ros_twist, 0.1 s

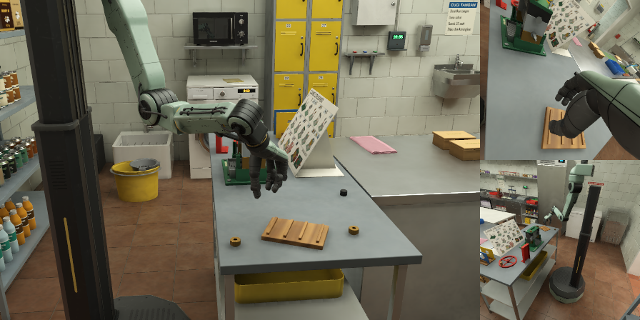R 491 -274 973, -3 -2 -100, 70 71 -4, 48, tips 19 23 148, 31 90 150, 8 90 150, -13 48 79. Base. Camera 323 -1390 1460, 8 94 -33, 100 -9 0

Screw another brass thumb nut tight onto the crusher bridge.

twist: {linear: {x: -0.134, y: -0.186, z: -0.081}, angular: {x: 0.08, y: -0.07, z: 0.10}}
gripper: {position: 0.048}
thumb: {thumb_x: 0.000, thumb_y: 0.000, thumb_z: 0.000}
index: {index_x: 0.000, index_y: 0.000, index_z: 0.000}
middle: {middle_x: 0.000, middle_y: 0.000, middle_z: 0.000}
ring: {ring_x: 0.000, ring_y: 0.000, ring_z: 0.000}
cmd_vel: {linear: {x: 0.000, y: 0.000}, angular: {z: 0.00}}
